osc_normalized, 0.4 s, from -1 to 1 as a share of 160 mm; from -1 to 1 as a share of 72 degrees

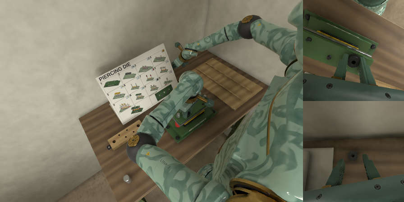R 634 -394 55, 56 -4 -83, -8 -100 0, 42. L 344 -74 135, 1 0 -100, 8 100 0, 25. Base. Camera 156 298 779, 46 -41 -79, -77 -63 -12

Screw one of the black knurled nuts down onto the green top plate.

[0.000, 0.000, 0.000, 0.000, 0.000, 0.000, 0.24, 0.003, -0.005, 0.005, 0.001, -0.001, -0.626, 1.00, 0.000, 0.000, 0.000]
